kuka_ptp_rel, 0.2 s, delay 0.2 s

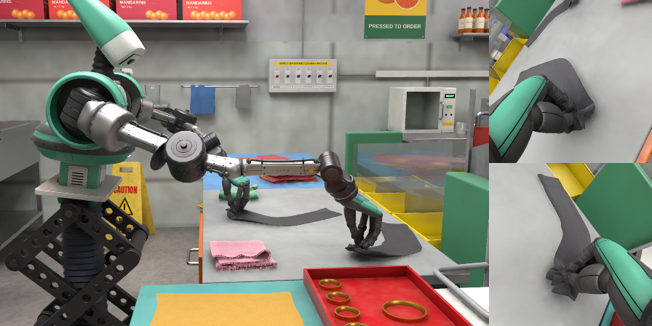R joints 71 27 -33 33 60 -59 -33, 712 -338 837, -2 -1 -100, 93 38 -2, 0, tips 15 48 123, 21 53 126, 2 48 124, -13 47 122, -28 49 110. L joints 74 46 -89 123 38 -62 56, 430 28 831, 0 -1 -100, -86 51 0, 0, tips 14 -41 125, 22 -51 126, 2 -50 125, -12 -47 122, -27 -49 110. Torso joints 235. Base. Camera 349 -1511 1240, 7 98 -17, 100 -7 0

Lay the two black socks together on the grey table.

R: PTP_REL {A1 -0.07, A2 0.05, A3 -0.03, A4 0.21, A5 -0.04, A6 -0.03, A7 0.14}
R: GRIP(0.2)
L: PTP_REL {A1 -0.01, A2 0.07, A3 0.01, A4 0.04, A5 0.00, A6 0.04, A7 -0.01}
